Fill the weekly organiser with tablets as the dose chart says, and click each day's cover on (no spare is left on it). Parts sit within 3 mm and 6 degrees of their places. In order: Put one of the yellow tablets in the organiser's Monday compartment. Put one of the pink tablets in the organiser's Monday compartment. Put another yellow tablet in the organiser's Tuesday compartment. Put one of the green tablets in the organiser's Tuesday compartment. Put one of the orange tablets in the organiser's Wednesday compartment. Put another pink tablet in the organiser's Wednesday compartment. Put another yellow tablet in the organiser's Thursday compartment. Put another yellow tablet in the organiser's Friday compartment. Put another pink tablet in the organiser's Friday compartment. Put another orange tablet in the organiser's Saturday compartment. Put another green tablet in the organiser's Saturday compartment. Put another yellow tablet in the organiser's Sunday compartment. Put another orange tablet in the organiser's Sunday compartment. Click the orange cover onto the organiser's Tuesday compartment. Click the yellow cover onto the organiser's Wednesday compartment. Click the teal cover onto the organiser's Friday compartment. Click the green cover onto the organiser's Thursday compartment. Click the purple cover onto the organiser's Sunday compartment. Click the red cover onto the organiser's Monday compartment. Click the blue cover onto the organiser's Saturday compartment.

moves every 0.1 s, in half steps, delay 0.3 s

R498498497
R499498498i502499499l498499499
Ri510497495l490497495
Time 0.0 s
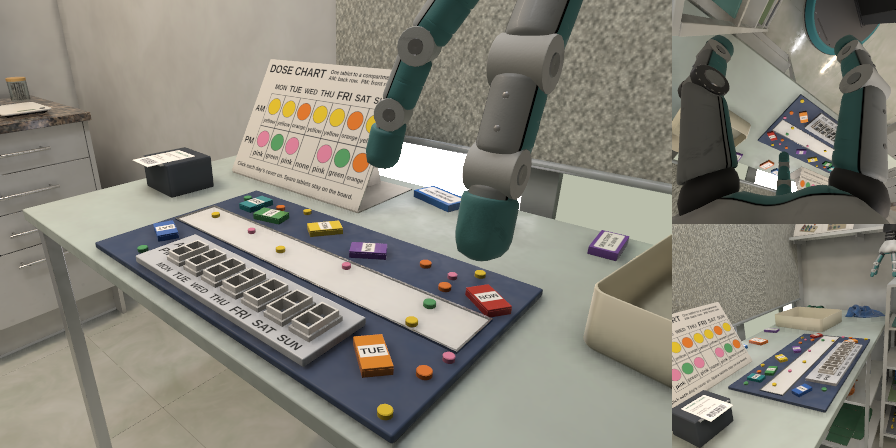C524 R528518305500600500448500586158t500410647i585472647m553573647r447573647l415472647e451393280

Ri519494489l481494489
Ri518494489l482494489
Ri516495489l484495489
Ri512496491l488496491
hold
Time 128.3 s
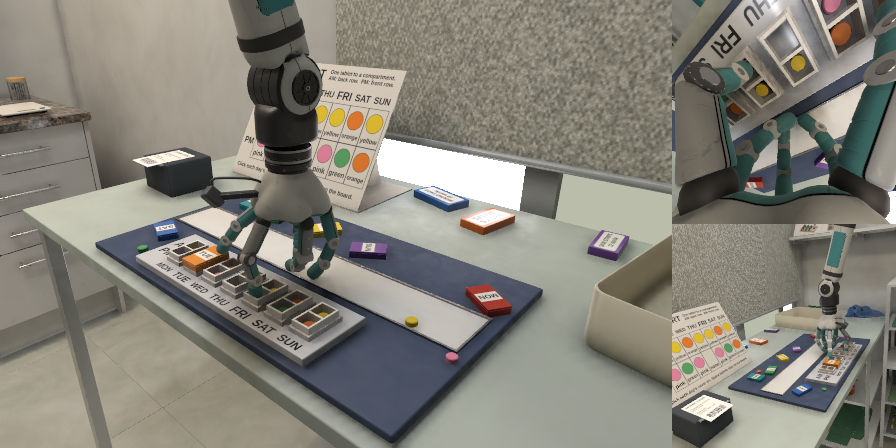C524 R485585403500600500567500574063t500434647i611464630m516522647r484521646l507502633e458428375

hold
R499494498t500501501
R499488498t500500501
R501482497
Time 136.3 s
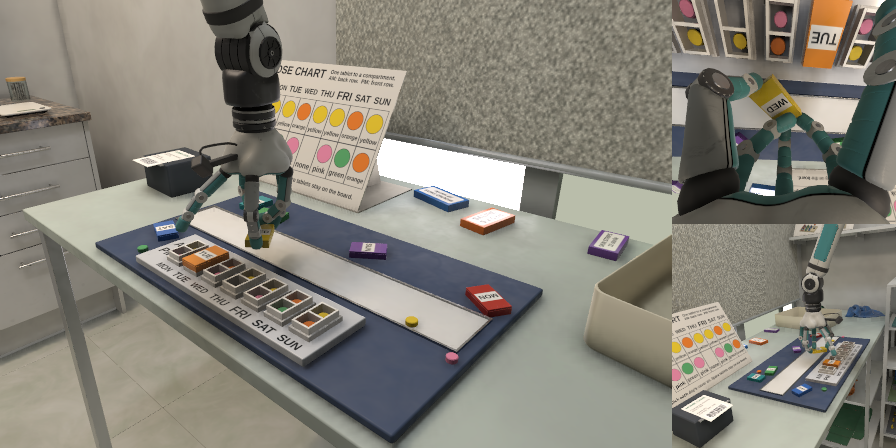C524 R470577423501600502518498598049t500449647i611464630m513519647r487519647l507502633e445423382

R476512458500542500500
R484518474500516500500
R492514486
hold
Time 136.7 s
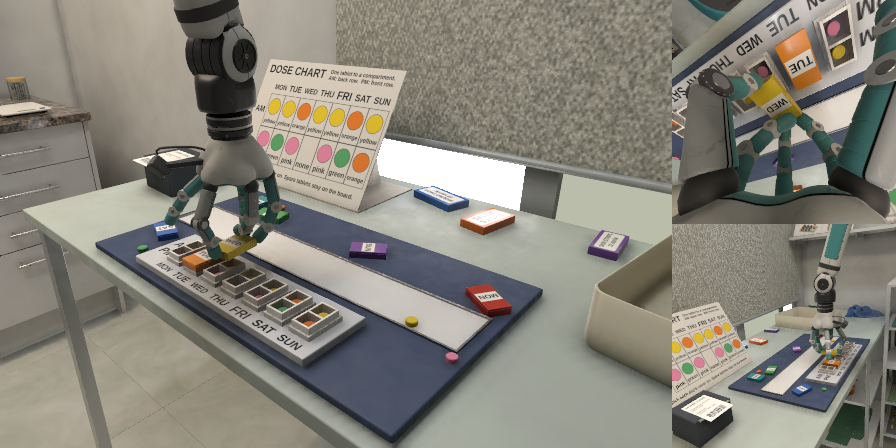C524 R464578414502600501564498577049t500449647i611464630m513519647r487519647l507502633e443421381

hold
hold
R499498498500502500500
R499498498
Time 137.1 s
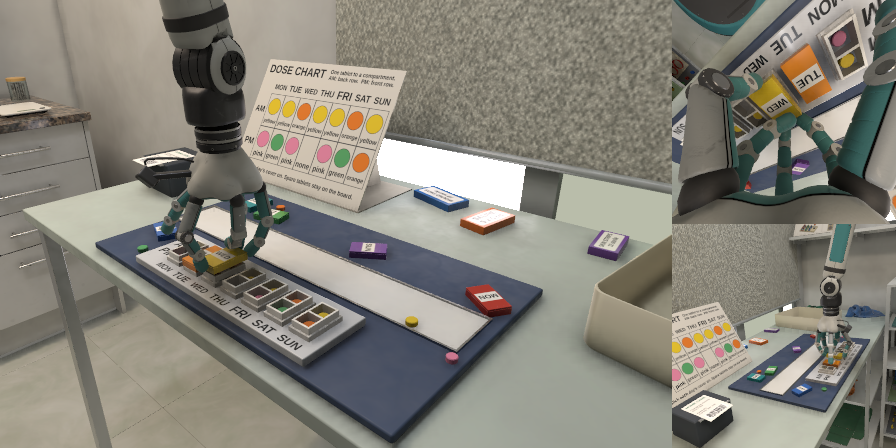C524 R463581411502600501567498575049t500449647i611464630m513519647r487519647l507502633e443422382

hold
hold
R500500496503500501500
R502502495503502503500
R502506495
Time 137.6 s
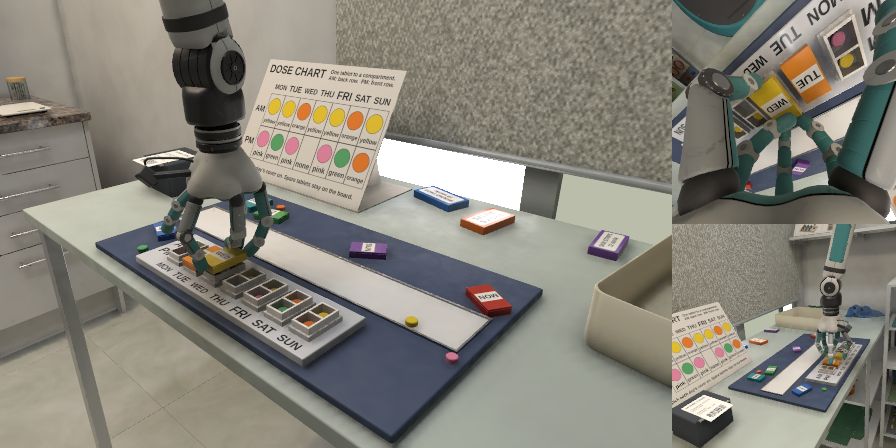C524 R463581411502600501567498574049t500449647i611464630m513519647r487519647l507502633e443422382

R501510497
R499512498
R499512498
R501516497
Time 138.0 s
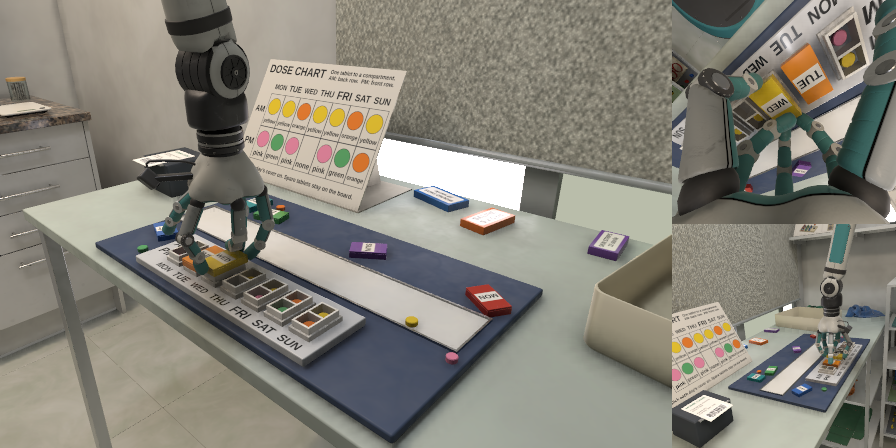C524 R463582411500600502568498573049t500449647i611464630m513519647r487519647l507502633e445423382

R501520497
R499522498
R499522496
Rt500502500m501500501r497500500l497499503
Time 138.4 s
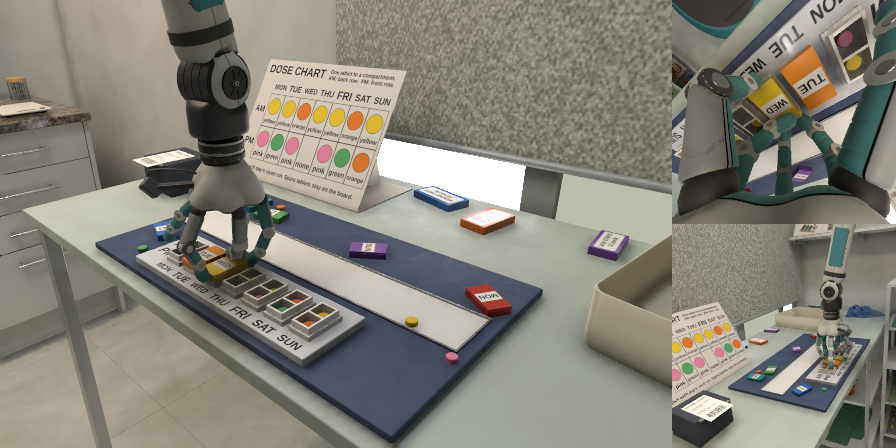C524 R463585411500600502568498573048t500448647i611464630m513518646r488518647l507502633e446426384

R499510498r496500499l494498507
R499500498t500503500r494499499l493498508
R499490498t500505499m501498500r494498499l491497509
R499490496t500507499m501497500r496497500l489497509
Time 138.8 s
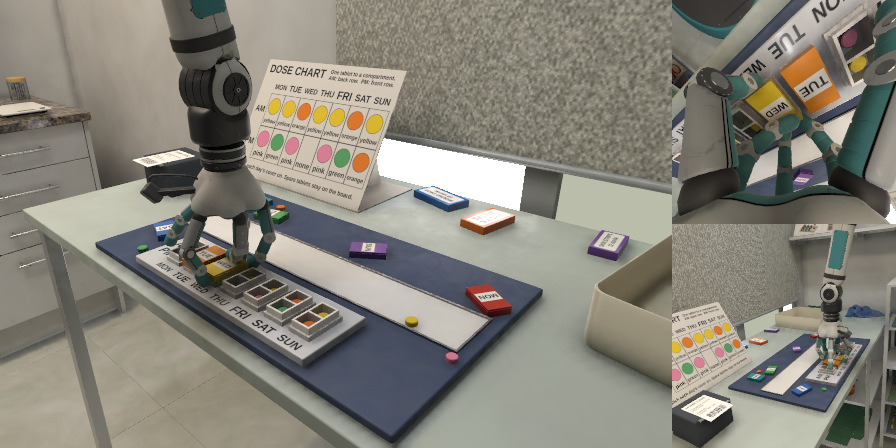C524 R463587411500600502568499573050t500448647i611464630m513519647r488519647l510503629e446427384

Rt500508499m500496499r501496500l488496510
hold
hold
Rt500502499m498498497r507498498l502500499
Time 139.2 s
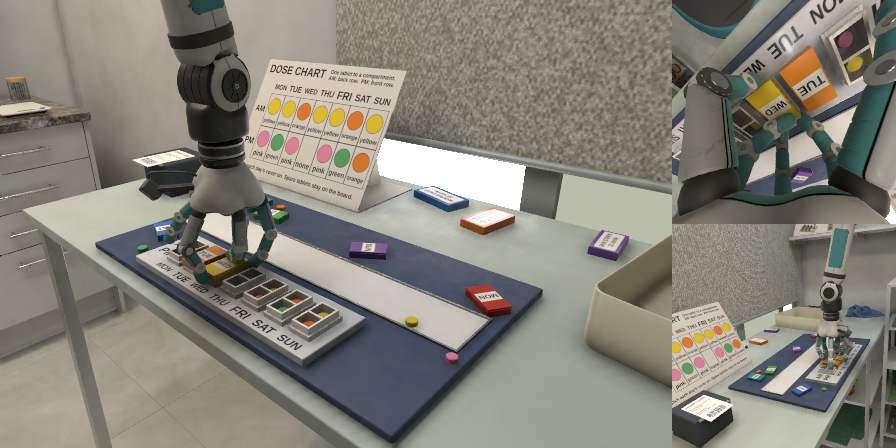C524 R463585411500600503568498573052t500448647i611464630m514519648r482519647l506502634e446426383

Rt500503499r510497497l503500497
Rt500504499m497498497r512496496l504501497
Rt500506499m497496497r510494496l502501498
Rt500490500m499499497r504500497l499500500
Rt500479499m501501498r496505499l498500501
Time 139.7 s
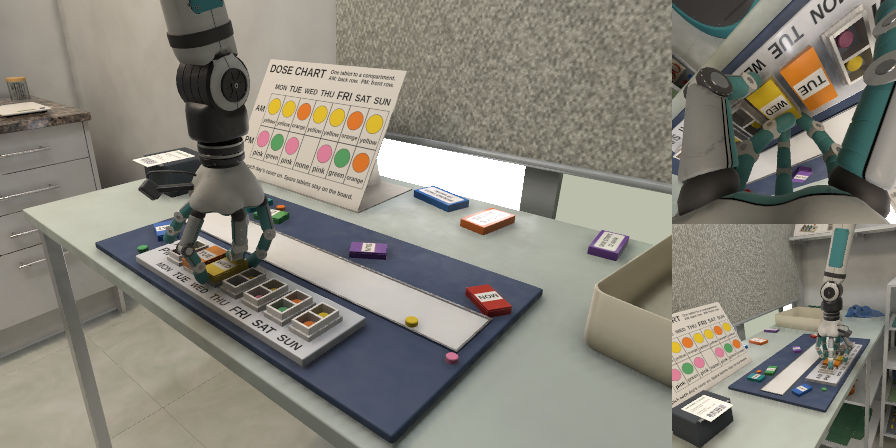C524 R463585411500600503568498573050t500447647i611464630m514519646r489520647l507502633e446425383

Rt500472497m503503499r493503499
Rt500490499m505504502r489504501l499500501
Rt500504501m504503503r494502502
Rt500510502m501500502r498501502
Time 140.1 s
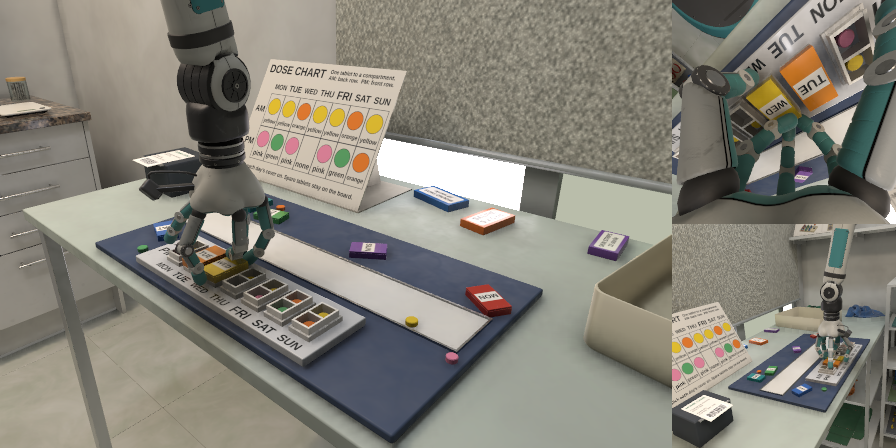C524 R463585411500600502568498573059t500433646i611464630m513520644r492521644l507502632e446425383

Rt500507501m499499501r500499502
hold
Rm499499500r500498500
hold
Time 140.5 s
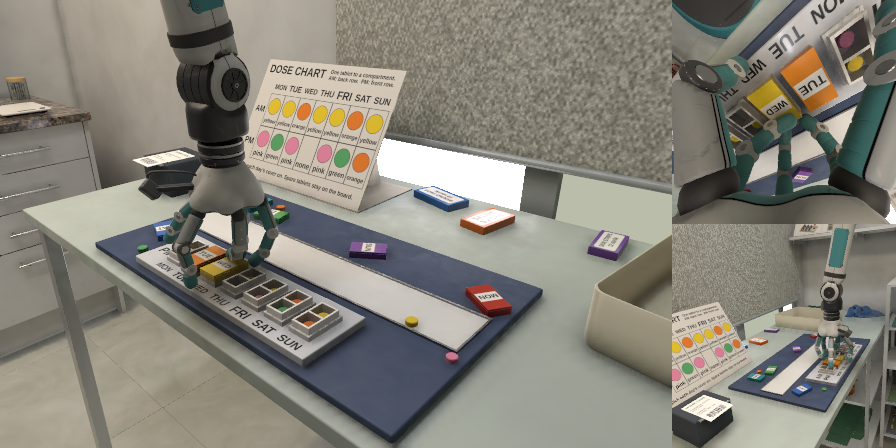C524 R463585411500600502568498573067t500432647i611464630m517523647r485524646l507502633e446425383

hold
R500480500
R501462508
R500462539
R499474571
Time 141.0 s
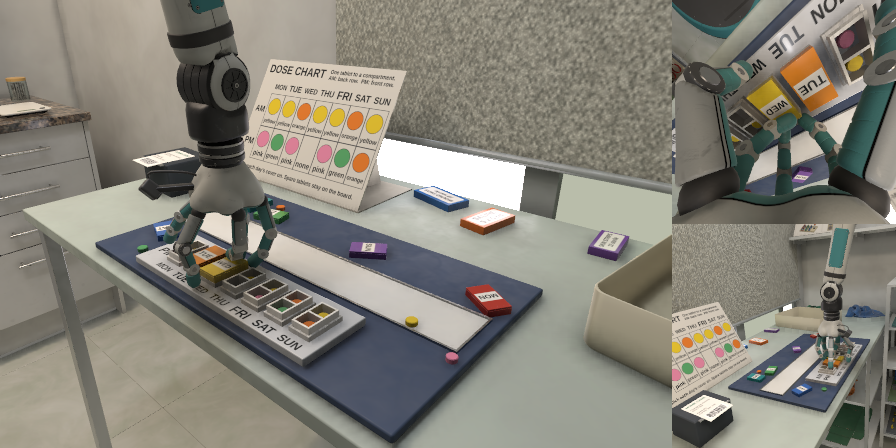C524 R463584411500600502568498573063t500434647i611464630m516522647r485522647l507502633e445424383

R499486592
R500494601
R500498603
R500498601500498500500
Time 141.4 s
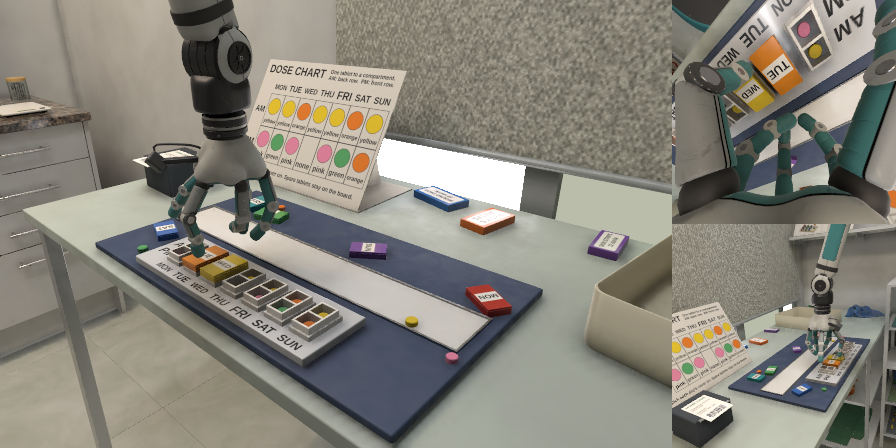C524 R463578426500600502568498573063t500434647i611464630m516522647r485522647l507502633e441424385

R500498601
R500498601
R500498601
R500496601
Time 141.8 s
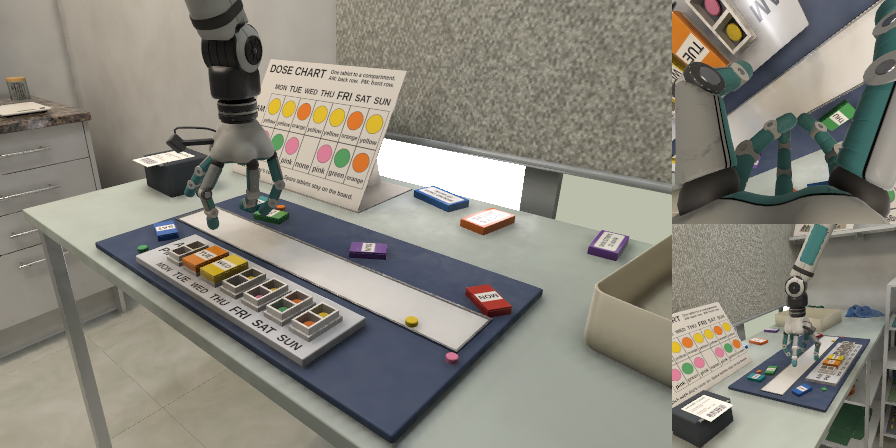C524 R463578449500600501567499574063t500434647i611464630m516522647r485522647l507502633e438433393

R500496601501500497500
R499498599
R499506592
R501514581
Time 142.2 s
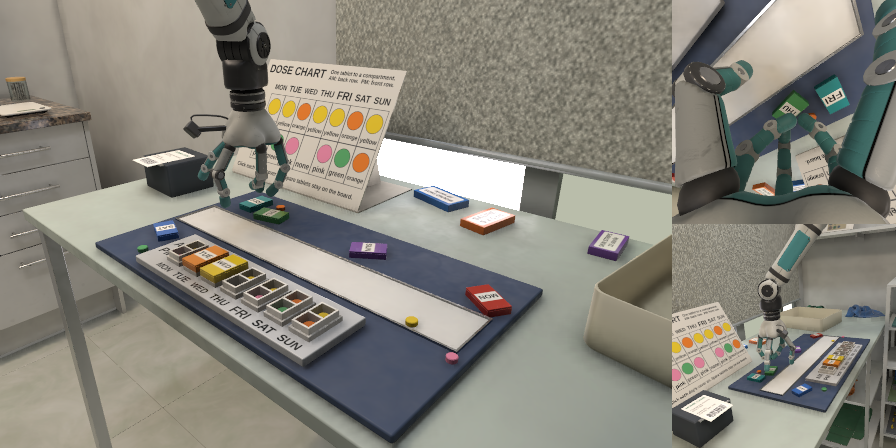C524 R463578472501600501567499574063t500434647i611464630m516522647r485522647l507502633e436446400

R499522549
R501526519
R501516504
hold
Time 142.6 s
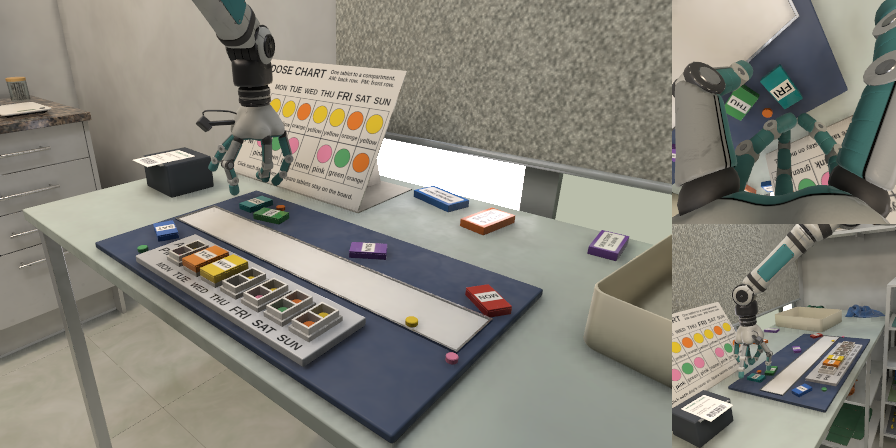C524 R462581489501600501567499574063t500434647i611464630m516522647r485522647l507502633e434464406

hold
hold
hold
hold
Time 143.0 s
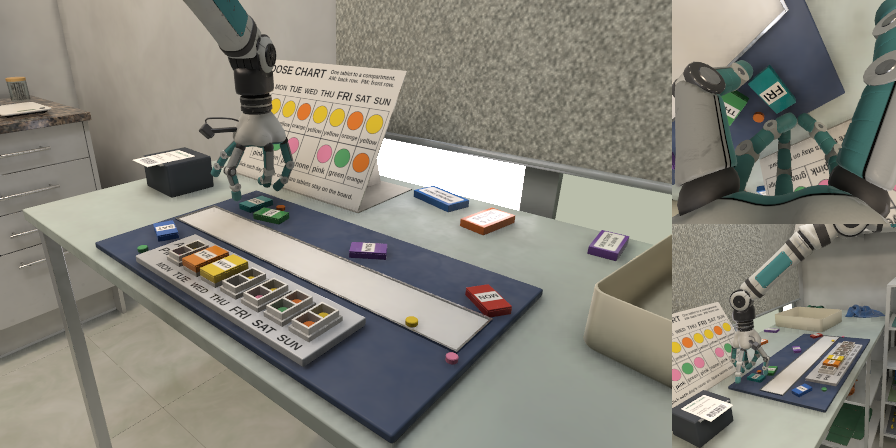C524 R463584490501600502567498574063t500434647i611464630m516522647r485522647l507502633e434467406

hold
R499496496
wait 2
R500496496
hold
R501498497
R499512496
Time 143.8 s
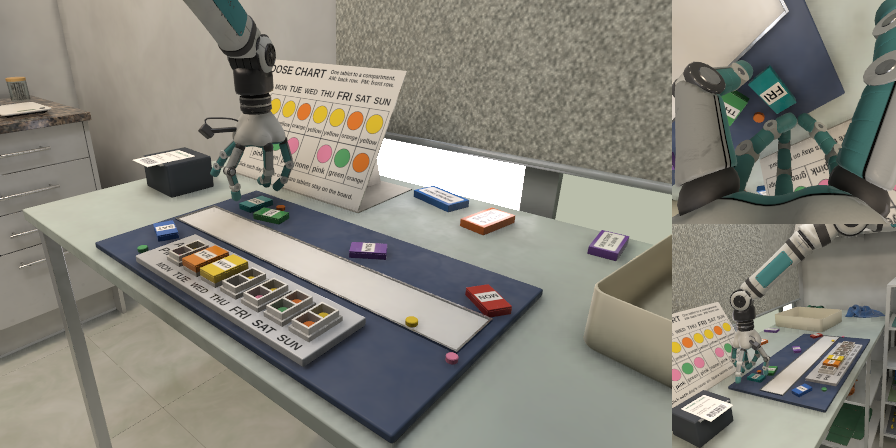C524 R463584490501600502567498574063t500434647i611464630m516522647r485522647l507502633e434467406

R500524494
R500526496
R500520496
R499508496
